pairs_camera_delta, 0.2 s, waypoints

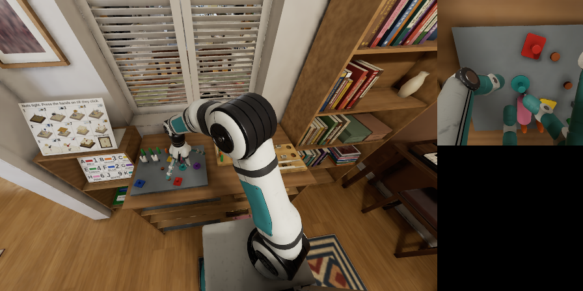R -191 90 791, -3 68 74, -69 -55 48, 33, tips 0 -25 147, 113 -37 129, 15 20 146, -14 19 147, -113 -36 129. Base. Head -8 48. Camera 814, 0 -67 -74

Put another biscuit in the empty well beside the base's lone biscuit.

position x=-51 y=+16 z=+2 rotation rx=+0.2 ry=+3.8 rz=+3.4 thumb thumb_x=+0 thumb_y=+1 thumb_z=+0 index index_x=+0 index_y=+0 index_z=-1 middle middle_x=+0 middle_y=+0 middle_z=+0 ring ring_x=+0 ring_y=+0 ring_z=+0 little little_x=+0 little_y=+0 little_z=+0 | base forward=+0 left=+0 turn_left=+0.0
